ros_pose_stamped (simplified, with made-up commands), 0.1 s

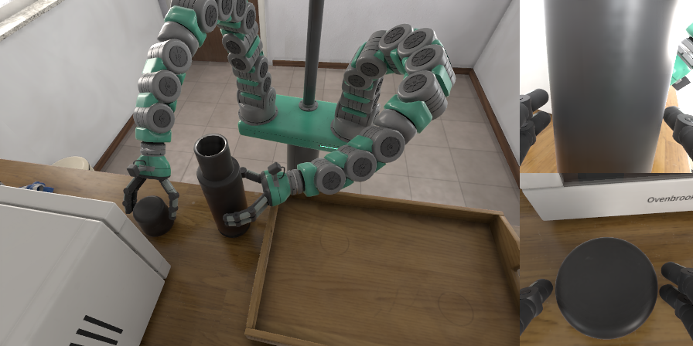R 748 -246 57, 67 8 -74, 11 -99 0, 101, tips 0 -60 145, 12 58 147, -12 58 147. L 693 -41 128, 52 -86 0, -86 -52 0, 106, tips 0 62 145, 12 -61 147, -12 -61 147. Camera 997 186 663, -57 -26 -78, -33 94 -7
right_pose: {position: {x: 0.7483, y: -0.2463, z: 0.0568}, orientation: {x: -0.931, y: -0.052, z: -0.360, w: 0.021}}
right_gripper: {position: 0.1008}
right_thumb: {thumb_x: 0.0000, thumb_y: -0.0596, thumb_z: 0.1455}
right_index: {index_x: 0.0115, index_y: 0.0584, index_z: 0.1467}
right_middle: {middle_x: -0.0115, middle_y: 0.0584, middle_z: 0.1467}
left_pose: {position: {x: 0.6928, y: -0.0413, z: 0.1275}, orientation: {x: 0.616, y: -0.347, z: 0.616, w: 0.347}}
left_gripper: {position: 0.1061}
left_thumb: {thumb_x: 0.0000, thumb_y: 0.0620, thumb_z: 0.1451}
left_index: {index_x: 0.0115, index_y: -0.0611, index_z: 0.1468}
left_middle: {middle_x: -0.0115, middle_y: -0.0611, middle_z: 0.1468}

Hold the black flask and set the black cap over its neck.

right_pose: {position: {x: 0.7480, y: -0.2463, z: 0.0569}, orientation: {x: -0.931, y: -0.052, z: -0.360, w: 0.021}}
right_gripper: {position: 0.1014}
right_thumb: {thumb_x: 0.0000, thumb_y: -0.0601, thumb_z: 0.1458}
right_index: {index_x: 0.0115, index_y: 0.0583, index_z: 0.1466}
right_middle: {middle_x: -0.0115, middle_y: 0.0583, middle_z: 0.1466}
left_pose: {position: {x: 0.6993, y: -0.0523, z: 0.1285}, orientation: {x: 0.616, y: -0.347, z: 0.616, w: 0.347}}
left_gripper: {position: 0.0984}
left_thumb: {thumb_x: 0.0000, thumb_y: 0.0560, thumb_z: 0.1461}
left_index: {index_x: 0.0115, index_y: -0.0571, index_z: 0.1468}
left_middle: {middle_x: -0.0115, middle_y: -0.0571, middle_z: 0.1468}
